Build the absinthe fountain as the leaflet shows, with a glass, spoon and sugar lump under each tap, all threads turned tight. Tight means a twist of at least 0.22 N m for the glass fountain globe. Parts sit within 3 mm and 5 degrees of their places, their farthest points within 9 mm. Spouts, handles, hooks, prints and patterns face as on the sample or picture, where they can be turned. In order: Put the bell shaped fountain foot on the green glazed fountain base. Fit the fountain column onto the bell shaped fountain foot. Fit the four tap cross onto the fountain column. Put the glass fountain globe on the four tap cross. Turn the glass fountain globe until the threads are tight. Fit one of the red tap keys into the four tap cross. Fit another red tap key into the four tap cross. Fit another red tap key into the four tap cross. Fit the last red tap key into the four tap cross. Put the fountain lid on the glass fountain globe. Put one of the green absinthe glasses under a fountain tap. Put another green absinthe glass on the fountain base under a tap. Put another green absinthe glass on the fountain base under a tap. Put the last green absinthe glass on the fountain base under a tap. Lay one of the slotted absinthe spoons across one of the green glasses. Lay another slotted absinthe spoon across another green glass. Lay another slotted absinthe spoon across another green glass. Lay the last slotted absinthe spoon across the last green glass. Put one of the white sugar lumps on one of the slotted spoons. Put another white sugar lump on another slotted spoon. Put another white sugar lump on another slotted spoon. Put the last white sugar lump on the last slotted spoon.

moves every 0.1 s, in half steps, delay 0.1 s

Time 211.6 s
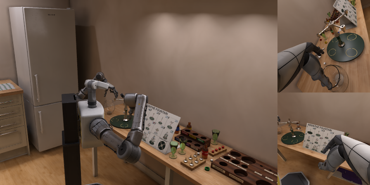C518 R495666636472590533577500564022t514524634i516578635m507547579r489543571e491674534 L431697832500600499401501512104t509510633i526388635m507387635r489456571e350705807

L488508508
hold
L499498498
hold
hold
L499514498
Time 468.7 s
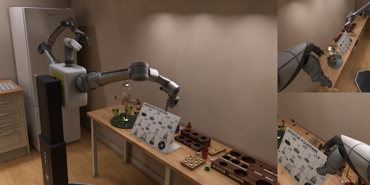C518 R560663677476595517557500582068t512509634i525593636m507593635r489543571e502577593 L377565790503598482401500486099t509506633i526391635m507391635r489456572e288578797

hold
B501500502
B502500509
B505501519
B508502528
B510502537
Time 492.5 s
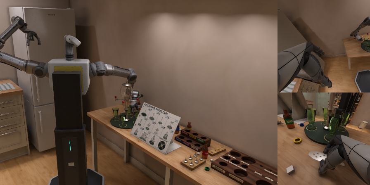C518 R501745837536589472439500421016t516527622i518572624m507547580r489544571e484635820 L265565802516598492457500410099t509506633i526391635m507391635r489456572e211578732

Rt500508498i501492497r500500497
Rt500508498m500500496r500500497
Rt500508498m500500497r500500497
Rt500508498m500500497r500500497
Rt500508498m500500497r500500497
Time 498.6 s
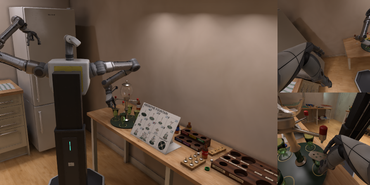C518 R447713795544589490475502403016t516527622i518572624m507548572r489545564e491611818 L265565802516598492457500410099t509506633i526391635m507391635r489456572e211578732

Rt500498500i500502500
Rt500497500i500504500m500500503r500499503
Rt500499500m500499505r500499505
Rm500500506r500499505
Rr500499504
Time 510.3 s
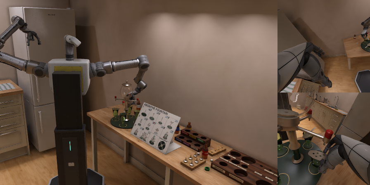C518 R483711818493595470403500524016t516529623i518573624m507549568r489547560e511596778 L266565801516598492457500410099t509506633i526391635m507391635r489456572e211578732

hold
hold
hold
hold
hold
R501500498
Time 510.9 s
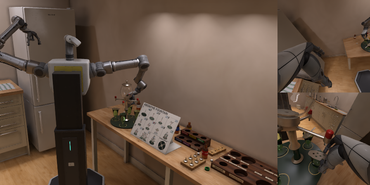C518 R483711818493595470403500524016t516529623i518573624m507549568r489547560e511596778 L266565802516598492457500410099t509506633i526391635m507391635r489456572e211578732

hold
R499498497
hold
hold
R501504498499502497500
R501510498499504497500
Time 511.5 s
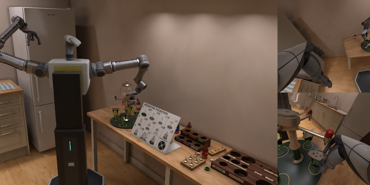C518 R483711818493595470403500524016t516529623i518573624m507549568r489547560e511596778 L265565802516598492457500410099t509506633i526391635m507391635r489456572e211578732

hold
R499502497
hold
R499498497
hold
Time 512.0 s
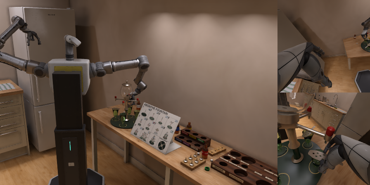C518 R483713818493595470403501526016t516529623i518573624m507549568r489547560e511597778 L266565802516598492457500410099t509506633i526391635m507391635r489456572e211578732

hold
Rt501506498i500493497
Rt500502499i500497499
Rt500499500i500501500
hold
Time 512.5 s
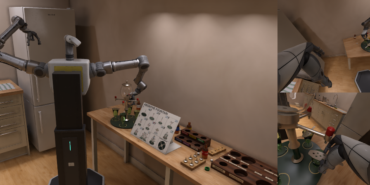C518 R483713818493595470403501526016t516529622i518573624m507549568r489547560e511597778 L266565802516598492457500410099t509506633i526391635m507391635r489456572e211578732

Rt500499500i500502500
Rt500497500i500503500m500499505r500498504
Ri500502500m500498508r500499505
Rm500498508r500499506
Ri499500500m500500506r500499506
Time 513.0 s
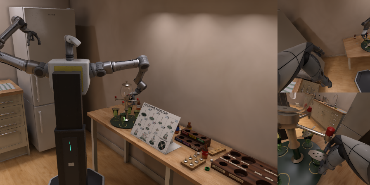C518 R483713818493595470403501526019t516526622i518576624m507547574r489546564e511597778 L265565802516598492457500410099t509506633i526391635m507391635r489456572e211578732

Rm500500504r500499505
Rm500500503r500498504
hold
hold
R501484503 L499512506500498500500
R501466510500502500500 L502528517500494500500
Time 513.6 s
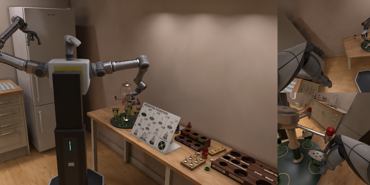C518 R483712818493595470403501526020t516526622i517576624m507547580r489543571e511596778 L266566802516598493457500409099t509506633i526391635m507391635r489456572e211578732

R495448520500508500500 L502548532500490500500
R486434531500514500500 L503564543501486498500
R479422541500524500500m500500501 L505576551501484498500
R470416547500530500500 L504582556501482498500
R468414551502532501500 L506586557501482498500
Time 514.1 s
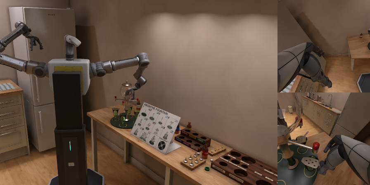C518 R481698825490595471407502536020t516526622i517576624m507547580r489543571e511589774 L267580812517598493467499406099t509506633i526391635m507391635r489456572e209583733

R469414549502534501500 L506586557503482499500
R469416549502534501500 L506586557503482499500
R469416549502534501500 L506584557503482499500
R471422546502532501500 L507586560502482501500
R474432540502528501500 L507586560503482499500
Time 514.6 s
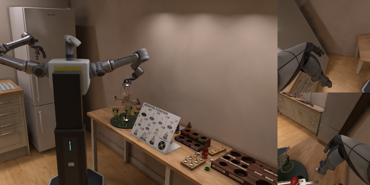C518 R472675840482595476423501563020t516526622i517576624m507547580r489543571e509579767 L268603829519598496483499401099t509506633i526391635m507391635r489456572e210581734

R481450528502520501500 L507584560503482499500e538416522
R487466518500512500500 L505584559503480499500e548412542
R495484509500506500500 L507584560503480499500e553418561
L507584560503482499500e549438575
L505578554503484499500
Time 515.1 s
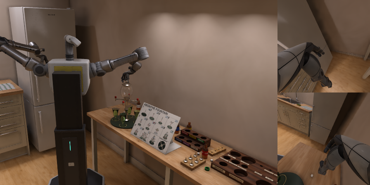C518 R467663847479595479434501575020t516526622i517576624m507547580r489543571e509576764 L270626845519598499500499400099t509506633i526391635m507391635r489456572e222558742

L505568547504486498500
L502550532504490498500
L501532519503492499500
L498514508
hold
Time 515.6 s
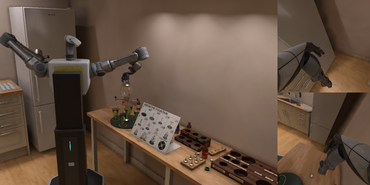C518 R467663848478595480434501575020t516526622i517576624m507547580r489543571e508576764 L272643857519598501511499401099t509506633i526391635m507391635r489456572e228555759

L499498497
R499498497
hold
hold
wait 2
R498496496 L495498497
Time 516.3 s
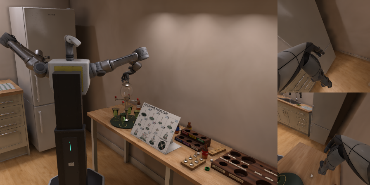C518 R467663847478595480434501575020t516526622i517576624m507547580r489543571e509576764 L272643858519598502512500401099t509506633i526391635m507391635r489456572e227555759

hold
R497498498
hold
hold
hold
L498496496
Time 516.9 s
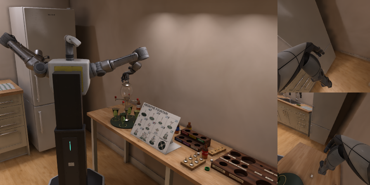C518 R467663847478595480434501575020t516526622i517576624m507547580r489543571e509576764 L271643858519598502512500401099t509506633i526391635m507391635r489456572e227555759

L496492500503502502500
L492486502507506504500
L486478504509510505500e499496490
L483472506513512505500e499494486
R499498497 L479466508516514509500e497496482
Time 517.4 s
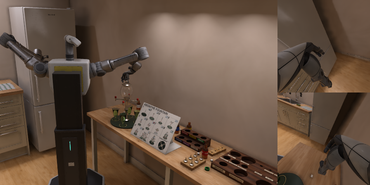C518 R467663847478595480434501575020t516526622i517576624m507547580r489543571e509576764 L269639859516598508505507400099t509506633i526391635m507391635r489456572e226555756

L476460509518516513500e494500478
L473454510521520515500e493500473
L473450507523524516500e490502469
L469448505526524520500e489506468
L467446504528526523500e487510467
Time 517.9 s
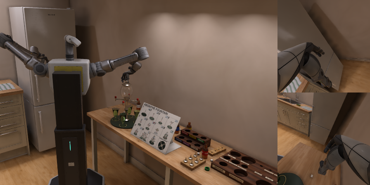C518 R467663847478595480434501575020t516526622i517576624m507547580r489543571e509576764 L262628863506597524485524404099t509506633i526391635m507391635r489456572e225555750

L469444501529530526500e485514466
L470444499531532527500e483518465
L473448496531534530500e482522467
L475454492531534534500e481528468
L480460491529536538500
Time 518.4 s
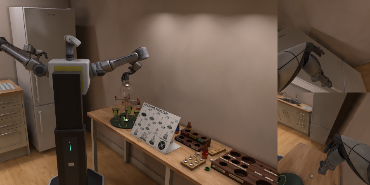C518 R467663847478595480434501575020t516526622i517576624m507547580r489543571e509576764 L254613865492586551450541423099t509506633i526391635m507391635r489456572e220559739

L485466489530538540500
L490474489531540541500
L497484489532542544500
L504494489530544548500
L513502489529546549500
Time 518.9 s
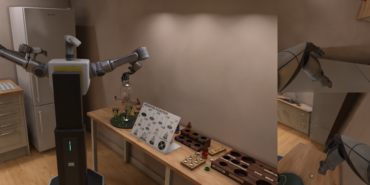C518 R467663847478595480434501575020t516526622i517576624m507547580r489543571e509576764 L252605864486562577413529461099t509506633i526391635m507391635r489456572e214571733

L519512490528546551500
L528520491528548551500e483542520
L536530493529552554500e484540528
L543536497527554557500e486540540
L547544499526554559500e488540549
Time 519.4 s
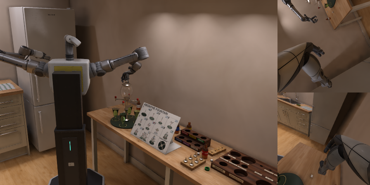C518 R467663847478595480434501575020t516526622i517576624m507547580r489543571e509576764 L260609864503534594402485509099t509506633i526391635m507391635r489456572e209582737

L548548500524556558500e493530556
L548550500521558559500e497520561
L547552499520558560500e503510567
L542554499519560562500e506502566
L535554500517560563500e511494569
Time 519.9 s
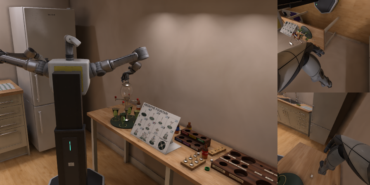C518 R467663847478596480434501575020t516526622i517576624m507547580r489543571e509576764 L275623864539524589442431544099t509506633i526391635m507391635r489456572e208588751

L525552501514558564500e515486569
L512546503513556565500e519478567
L502540504511554564500e523472564
L491534504507552564500e526466559
L478526506505548563500e529460554
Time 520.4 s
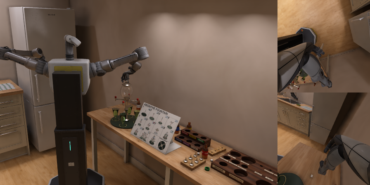C518 R467663847478595480434501575020t516526622i517576624m507547580r489543571e509576764 L279639865562548561526413542099t509506633i526391635m507391635r489456572e213582771

L467514509503544562500e532456549
L459504511501538561500e533452542
L453496512500534560500e535452539
L451486513499530557500e534452534
L449476512497526554500e532454528
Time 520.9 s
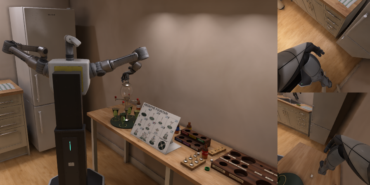C518 R467663847478595480434501575020t516526622i517576624m507547580r489543571e508576764 L269642867548577542577440523099t509506633i526391635m507391635r489456572e220572779

L447470511497522549500e530456520
L448466509497518545500e531460518
L452462507496514542500e529464514
L458462505497510537500e527468513
L463464504498508531500e523472511
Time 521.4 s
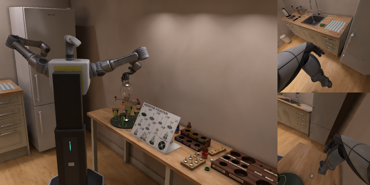C518 R467663847478595480434501575020t516526622i517576624m507547580r489543571e508576764 L253633870517593533598479507099t509506633i526391635m507391635r489456572e227560783

L470468503498506524500e520476509
L476474502498504520500e516482509
L481480501498502515500e514488508
L488486500499500509500
L495494497500500504500
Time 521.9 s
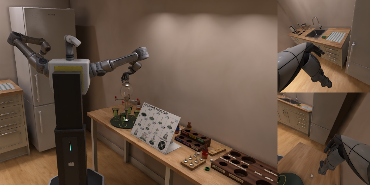C518 R467663847478595480434501575020t516526622i517576624m507547580r489543571e508576764 L246626871500595530600499503099t509506633i526391635m507391635r489456572e232554783

L498498496
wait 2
B500500499
B500499494
B498497485
B497494475
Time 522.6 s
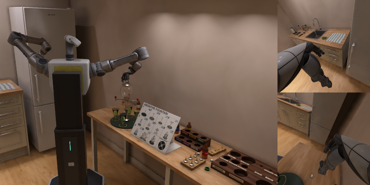C518 R468663847478595480435501576020t516526622i517576624m507547580r489543571e509576763 L246626872499595530600500502099t509506633i526391635m507391635r489456572e233554784

B495492465
B494491456
B493489447
B492487440
B491486433
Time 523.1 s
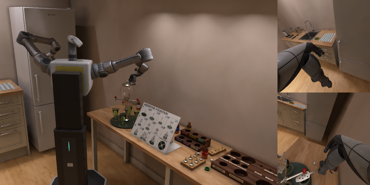C518 R489663828476595483446501584020t516526622i517576624m507547580r489543571e517576739 L273626885504595530599500488099t509506633i526391635m507391635r489456572e247554800

B491486429
B490485424
B489484422
B489483420
B489484420
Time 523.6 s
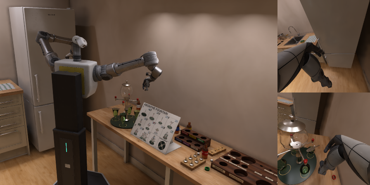C518 R520663785472595490471501596020t516526622i517576624m507547580r489543571e523576691 L328626898512595528592500461099t509506633i526391635m507391635r489456572e279554824

B489484421
B490484425
R496496500500500500500 B491485429
B491487433
B492488439
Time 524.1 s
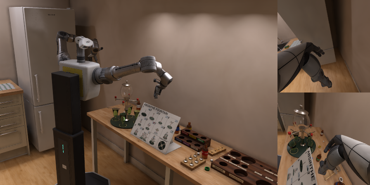C518 R539663731470595499500501600020t516526622i517576624m507547580r489543571e515576641 L388626895519595523577500436099t509506633i526391635m507391635r489456572e320554838

B493489447
B494490456
B496492465
B497495474
B498497484
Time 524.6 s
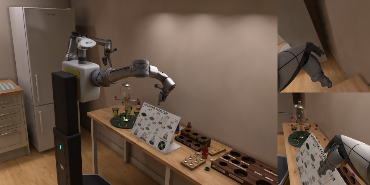C518 R543663693470595505520501598020t516526622i517576624m507547580r489543571e501576608 L427626883523595519563500422099t509506633i526391635m507391635r489456572e350554841

B499499493
B501499494
R496498500 B502497486
B502494475
B503492465
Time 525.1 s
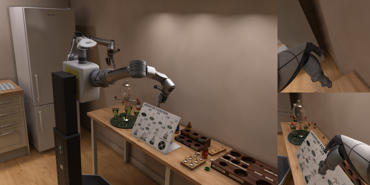C518 R542663687471595506524501597020t516526622i517576624m507547580r489543571e498576604 L434626882524595518560500420099t509506633i526391635m507391635r489456572e355554842

B504490457
B505488449
B506486440
B506485434
B506484429
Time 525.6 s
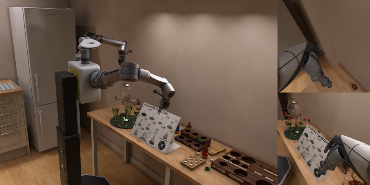C518 R543663655472595511540501591020t516526622i517576624m507547580r489543571e485576582 L471626866527595514545500411099t509506633i526391635m507391635r489456572e386554841

B506483425
B507482422
B507482421
B507481420
B506482421
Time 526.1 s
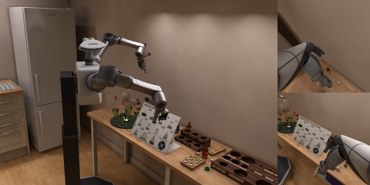C518 R532663607477595519565501576020t516526622i517576624m507547580r489543571e455576554 L522626830530595505518500402099t509506633i526391635m507391635r489456572e434554830

B506483424
B506483427
B506484432
B506486438
B505488446
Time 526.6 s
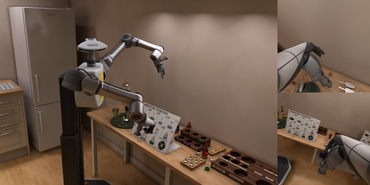C518 R507663563483595525583501555020t516526622i517576624m507547580r489543571e419576534 L561626780530595497489500401099t509506633i526391635m507391635r489456572e476554805

B504490454
B503492463
B503493472
B502495481
B501498491
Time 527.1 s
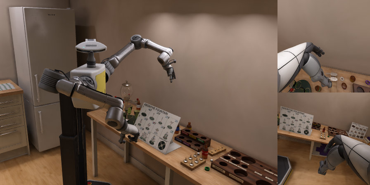C518 R487663542487595527592501540020t516526622i517576624m507547580r489543571e394576527 L577626746529595492472500404099t509506633i526391635m507391635r489456572e498554785

hold
hold
hold
hold
hold
